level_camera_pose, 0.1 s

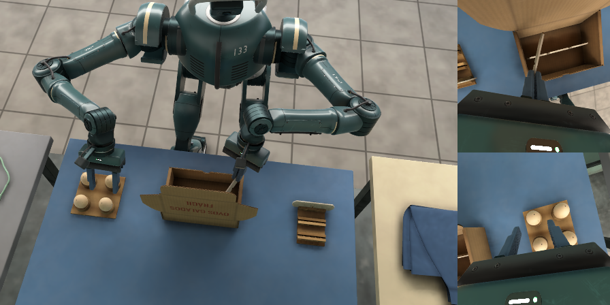R -306 1099 470, -8 87 -48, -99 0 15, 55. L 63 1063 493, -18 94 -28, -84 0 54, 2. Base. Camera 1189, 3 88 47, 100 -4 0
R424775368492587452401500515055 L516766373482594472416500554002 B500500500

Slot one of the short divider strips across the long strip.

L506766374486594470409499541004
